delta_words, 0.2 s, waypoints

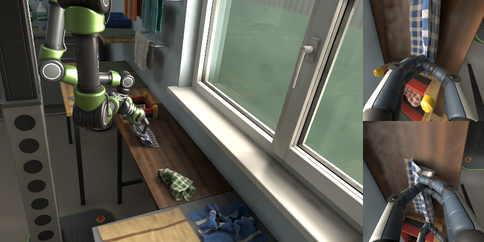R -117 758 1216, 31 94 14, -86 34 -38, 0, tips 0 -3 144, 12 1 145, -12 6 146. L -183 757 1360, 44 87 20, -80 49 -36, 0, tips 0 6 145, 12 -3 147, -12 -3 146. Base. Camera 822, 5 48 88, 99 -10 0

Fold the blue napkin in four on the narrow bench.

R right 20 up 31 away 9 tipaway 0t500529480i500480488m500474486 L right 20 up 30 away 8 tipaway 1 tipright 2t500469479i500525485m500523487 B500500500
